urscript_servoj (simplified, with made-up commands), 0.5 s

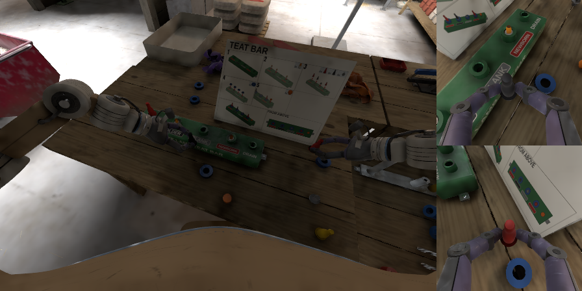R joints 11 83 -31 119 -33 -2 158, 385 -337 78, 50 48 -72, 70 -71 1, 16, tips 0 -17 146, 0 16 146. L joints 52 39 -52 108 -67 -9 154, 398 94 95, 16 -67 -72, -97 -24 0, 16, tips 0 15 146, 0 -18 146. Torso joints 507. Base. Head 0 57. Camera 90 -1 542, 54 0 -84, 0 -100 0
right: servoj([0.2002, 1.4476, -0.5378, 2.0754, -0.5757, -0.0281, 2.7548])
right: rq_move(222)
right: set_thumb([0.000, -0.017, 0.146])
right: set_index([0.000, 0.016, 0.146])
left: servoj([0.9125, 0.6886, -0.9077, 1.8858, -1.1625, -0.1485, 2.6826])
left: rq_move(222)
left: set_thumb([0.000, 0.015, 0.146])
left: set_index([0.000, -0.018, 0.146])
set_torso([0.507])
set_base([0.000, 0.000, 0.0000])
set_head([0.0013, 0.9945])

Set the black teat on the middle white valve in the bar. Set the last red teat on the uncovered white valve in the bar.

right: servoj([0.6152, 1.0385, -0.6043, 2.0804, -1.0778, -0.1379, 2.7752])
right: rq_move(252)
right: set_thumb([0.000, -0.014, 0.144])
right: set_index([0.000, 0.010, 0.144])
left: servoj([0.9410, 0.7780, -0.8467, 1.8029, -1.1697, -0.0887, 2.6776])
left: rq_move(252)
left: set_thumb([0.000, 0.011, 0.145])
left: set_index([0.000, -0.011, 0.144])
set_base([0.000, 0.000, 0.0001])
set_head([0.0001, 0.9936])
